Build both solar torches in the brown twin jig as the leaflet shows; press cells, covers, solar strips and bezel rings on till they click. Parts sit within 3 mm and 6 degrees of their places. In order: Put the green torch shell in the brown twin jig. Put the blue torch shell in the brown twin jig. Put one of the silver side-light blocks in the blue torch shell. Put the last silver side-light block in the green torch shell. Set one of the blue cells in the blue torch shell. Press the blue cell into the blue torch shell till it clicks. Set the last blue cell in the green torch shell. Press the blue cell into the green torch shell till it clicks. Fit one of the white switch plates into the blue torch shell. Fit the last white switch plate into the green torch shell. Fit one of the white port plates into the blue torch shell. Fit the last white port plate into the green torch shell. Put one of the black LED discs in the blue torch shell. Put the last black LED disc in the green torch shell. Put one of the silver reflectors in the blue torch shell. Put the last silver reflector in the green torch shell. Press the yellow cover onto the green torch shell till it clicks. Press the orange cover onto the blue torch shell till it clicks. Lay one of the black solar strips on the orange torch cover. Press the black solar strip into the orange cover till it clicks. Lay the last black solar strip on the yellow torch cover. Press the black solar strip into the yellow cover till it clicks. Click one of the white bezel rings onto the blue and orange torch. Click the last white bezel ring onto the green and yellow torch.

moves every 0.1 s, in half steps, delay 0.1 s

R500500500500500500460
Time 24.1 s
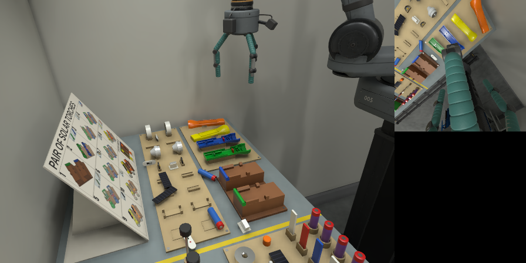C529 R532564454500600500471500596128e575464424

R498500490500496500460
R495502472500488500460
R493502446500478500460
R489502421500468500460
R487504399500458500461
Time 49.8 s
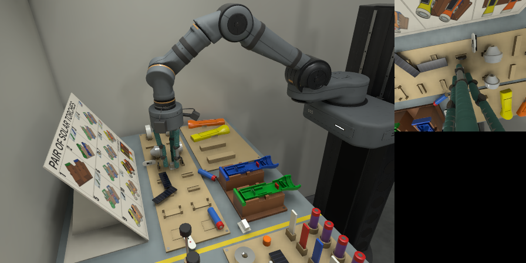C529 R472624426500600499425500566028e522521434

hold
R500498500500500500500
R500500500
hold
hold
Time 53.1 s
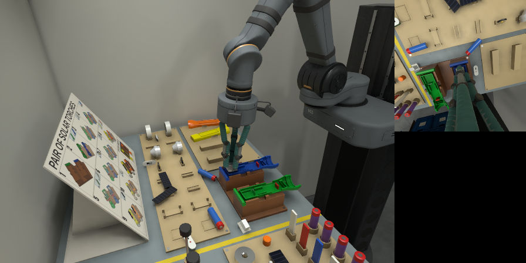C529 R518610401492600499428495569015e562495419

R502506502499500496500
R500508500501500492500
R496510499502500489500
R498510498503500491500
R498508498501500494500
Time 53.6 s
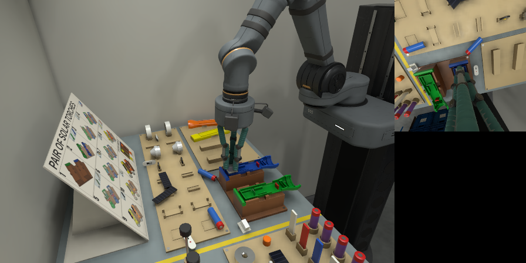C529 R518612401497600500428498569015e558497418

R498506498502500498500
hold
R500502500500500500500
hold
hold
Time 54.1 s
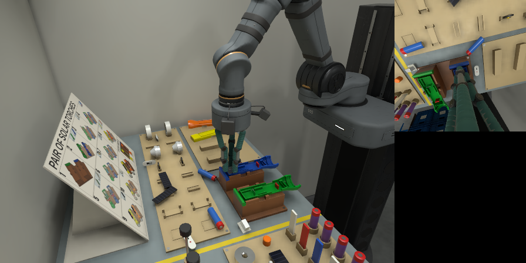C529 R518613401500600501428499570015e556498417

R500500500500500500510
R500500500500500500507
hold
hold
hold
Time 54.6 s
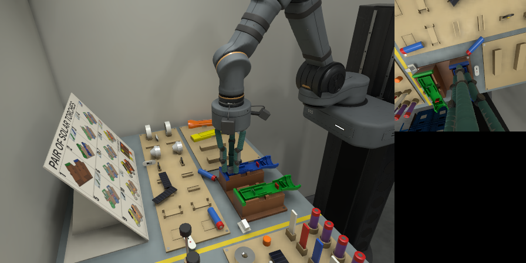C529 R518613401500600501428500570022e556498418

hold
R500490500
R501480496
R503474481504504501500
R504474463507510503505
R509486434511516506500
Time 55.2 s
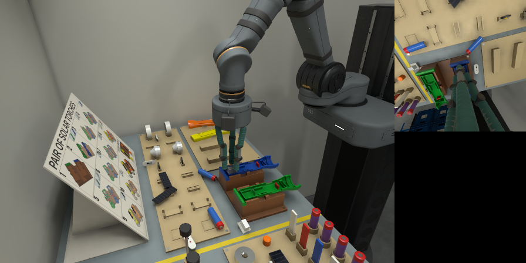C529 R518610400500600502429499570022e558497417

R511498409514522510500
R515508392516526514500
R516514388518526513500
R515520392518526513500
R512524401516524514500
